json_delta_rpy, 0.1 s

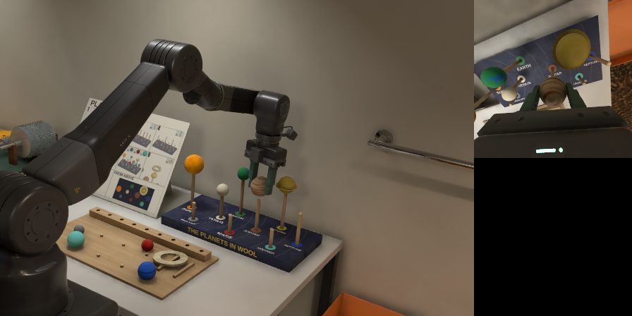R 759 -96 160, -8 2 -100, -27 -96 0, 51. Base. Camera -483 -713 731, 82 46 -34, 51 -86 7

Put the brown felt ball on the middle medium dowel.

{"arm": {"position": {"x": 0.1, "y": 0.3, "z": -4.9}}}
